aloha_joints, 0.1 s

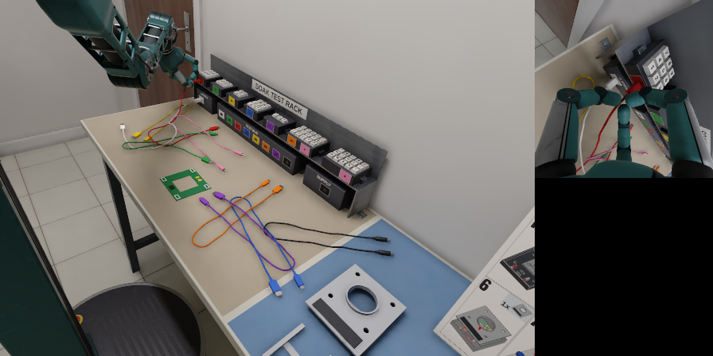R joints -48 36 70 9 -74 98, 524 412 106, 62 -7 -78, 36 -86 36, 9, tips 0 -14 136, 10 6 135, -11 6 135. Torso joints 692. Base. Camera -30 -603 554, 56 57 -60, 76 -64 9
[-0.843, 0.636, 1.220, 0.159, -1.291, 1.715, 0.06, 0.000, -0.014, 0.136, 0.010, 0.006, 0.135, -0.011, 0.006, 0.135, 0.692, 0.000, 0.000, 0.000]

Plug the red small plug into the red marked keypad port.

[-0.861, 0.616, 1.271, 0.148, -1.318, 1.736, 0.12, 0.000, -0.017, 0.136, 0.014, 0.008, 0.136, -0.014, 0.008, 0.136, 0.692, 0.000, 0.000, 0.000]
